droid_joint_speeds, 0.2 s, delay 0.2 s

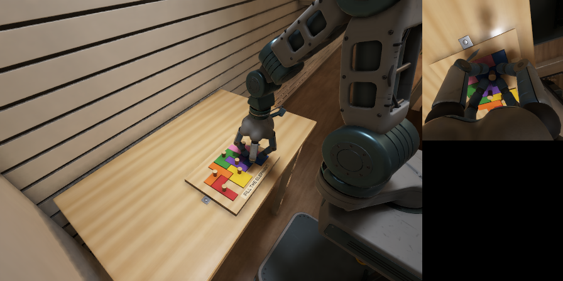R joints -55 69 12 137 -1 32 -132, 416 73 798, -1 1 -100, -47 88 1, 29, tips 0 -24 157, 24 0 157, 0 24 157, -25 0 158. Torso joints 522. Camera 176 522 1302, 52 -53 -67, -73 -68 -3

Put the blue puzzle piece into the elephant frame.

[0.03, -0.03, -0.62, -0.18, -0.01, 0.80, 0.02, 0.82, 0.000, 0.000, 0.000, 0.000, 0.000, 0.000, 0.000, 0.000, 0.000, 0.000, 0.000, 0.000, 0.000]
